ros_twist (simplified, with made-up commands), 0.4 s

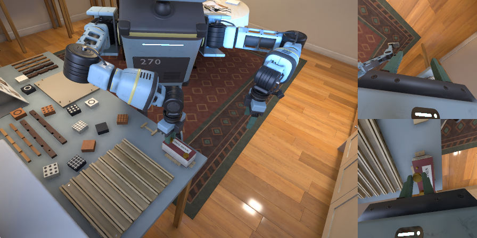R 457 17 96, -1 0 -100, -70 71 0, 24. L 419 349 157, 1 0 -100, 97 -25 1, 73. Base. Camera 993 -70 767, -69 14 -71, 12 99 8

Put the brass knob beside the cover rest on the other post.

right_twist: {linear: {x: -0.024, y: -0.018, z: -0.048}, angular: {x: 0.00, y: 0.00, z: 0.00}}
right_gripper: {position: 0.013}
left_twist: {linear: {x: 0.000, y: 0.000, z: 0.000}, angular: {x: 0.00, y: 0.00, z: 0.00}}
left_gripper: {position: 0.073}
cmd_vel: {linear: {x: 0.000, y: 0.000}, angular: {z: 0.000}}
